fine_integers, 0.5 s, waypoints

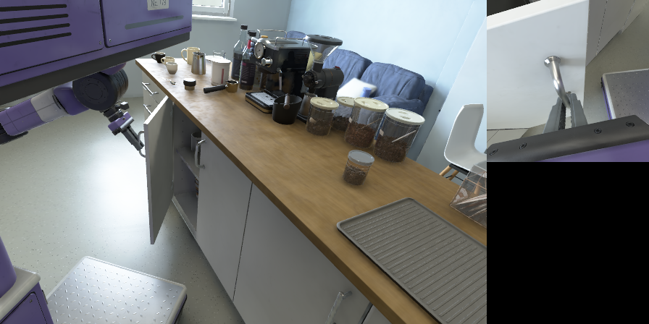R 597 73 695, 8 -60 -80, -99 -13 0, 11. Camera -425 -562 1356, 84 15 -51, 24 -96 12
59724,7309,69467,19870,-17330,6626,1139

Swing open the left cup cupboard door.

60894,20064,69365,19786,-17407,6654,0
